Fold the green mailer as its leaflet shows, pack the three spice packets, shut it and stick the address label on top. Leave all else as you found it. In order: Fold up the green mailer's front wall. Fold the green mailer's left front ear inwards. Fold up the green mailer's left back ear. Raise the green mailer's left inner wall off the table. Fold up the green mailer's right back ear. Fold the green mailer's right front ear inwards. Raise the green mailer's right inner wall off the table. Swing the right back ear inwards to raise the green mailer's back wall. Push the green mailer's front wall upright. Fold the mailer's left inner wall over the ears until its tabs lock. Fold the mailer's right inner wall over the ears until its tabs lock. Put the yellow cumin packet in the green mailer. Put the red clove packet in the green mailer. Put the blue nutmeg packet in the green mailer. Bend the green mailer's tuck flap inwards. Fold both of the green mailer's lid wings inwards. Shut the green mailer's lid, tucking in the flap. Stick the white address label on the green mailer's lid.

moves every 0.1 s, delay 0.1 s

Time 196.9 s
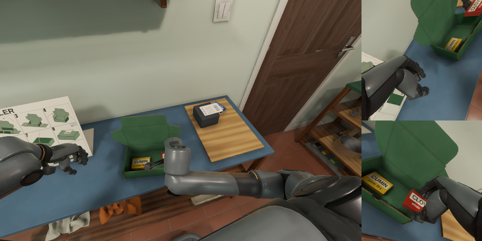C547 R486643330499600507488493599047t516513624i526577625m506577624r486543557e575614289 L406634314496599486476486404026t517475624i525432625m506432625r485431621e375560214

R475499506
hold
R502499500500500501500
hold
hold
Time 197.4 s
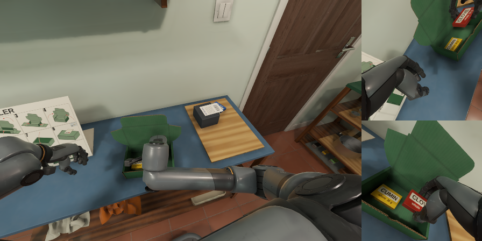C547 R477643332499600507489493599047t516513624i526577625m506577624r486543557e568615292 L406633314496599486476486404026t517475624i525432625m506432625r485431621e375560214

R499517503
R498533505500501500500
R499539505
R500537505e501501497
R500528504
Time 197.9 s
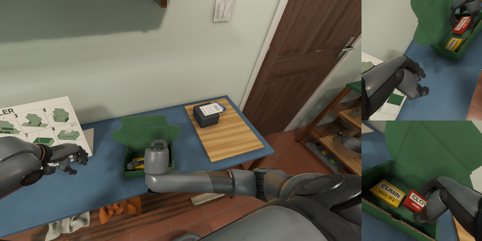C547 R477656334500600506490494599047t516513624i526577625m506577624r486543557e568616289 L406634314497599486476486404026t517475624i525432625m506432625r485431621e375560214

R500517503
R500508501t502511499
hold
hold
Rt501509499i500496499m500496499
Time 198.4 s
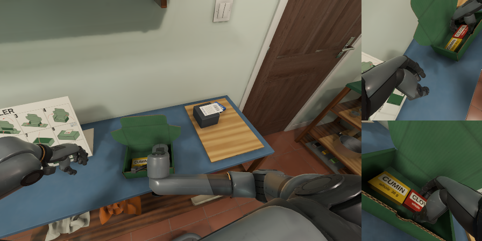C547 R477663335499600507490493599047t517513624i526577625m506576624r486543557e568616289 L406634314497599486476486404026t517475624i525432625m506432625r485431621e375560214

Rt500503500i500499500m500499500
Rt500499500i500501500m500501500
Rt500499500i500501500m500501500
Rt500498500i500502500m500502500
Rt500498500i500502500m500503500
Rt500495500i501507500m500507500r500499502
Rt500492500i501510500m500510500r500499505
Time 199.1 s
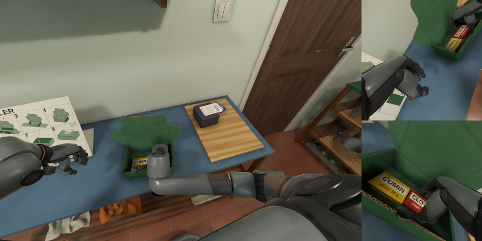C547 R477662335499600507490493599055t517509624i527581625m506581625r486542557e568616289 L406634314497599486476486404026t517475624i525432625m506432625r485431621e375560214

Rt500495500r500499505
Rr500499505
R500497499m500502500r500499505
R501477496r500499504
R504457493r500499503
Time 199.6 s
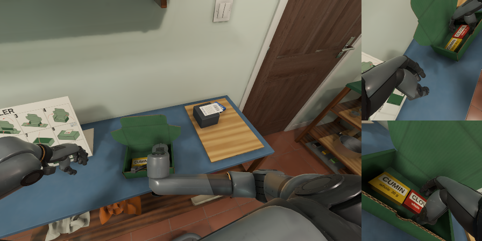C547 R477658334499600507490493599069t517504624i527589625m506589625r487540565e569616289 L406634314497599486476486404026t517475624i525432625m506432625r485431621e375560214

R515454490500498500500e514494504
R528462489500496499500r500500501e529490500
R542476489500494499500e545485492
R551489491500493500500e556478484
R555496497499492500500e561469482
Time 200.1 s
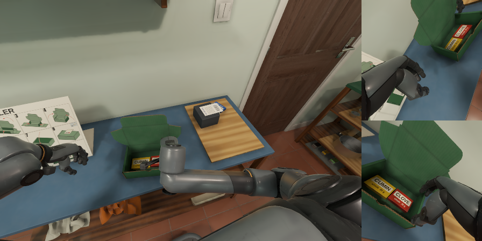C547 R494642329499600507482493598069t517504624i527589625m506589625r487540567e587609286 L406634314497599486476486404026t517475624i525432625m506432625r485431621e375560214

R554497507499492499500e558460483
R549497520499492499500e549454489
R544497530499492499500e539452494
R541496536500493500500e531452497
R541496537500493500500
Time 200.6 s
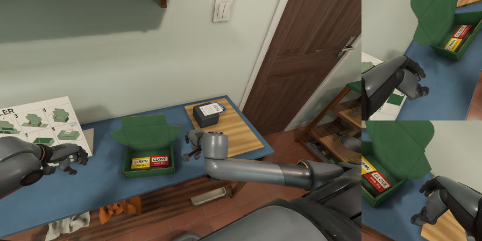C547 R519640340498600505468495595069t517504624i527589625m506589625r487540567e612585281 L406634314497599486476486404026t517475624i525432625m506432625r485431621e375560214

R542496538500492499500
R541495537500492500500
R540495537500493500500
R539496537499493500500
R539496538499492500500
